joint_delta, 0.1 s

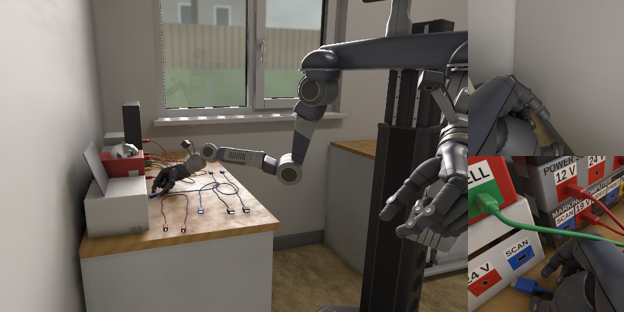R joints 81 23 -31 76 35 -42 33, 464 -609 775, 71 18 -68, 24 -97 0, 15, tips 15 25 124, 15 68 125, 7 43 74, -10 40 66, -22 39 60. L joints -1 27 20 121 4 -91 47, 526 265 996, 56 -47 -68, -65 -76 -1, 18, tips 15 -24 124, 15 -71 125, 6 -43 74, -10 -40 66, -21 -39 60. Torso joints 522. Base. Camera 934 437 1175, -60 -76 -23, -79 62 0

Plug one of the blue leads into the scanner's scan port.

R479495504501461517544499t500500500i500499500m500500500l500500500 L500500500500500500500501t500500500i500500500m500500500r500500499l500500500 B500500500
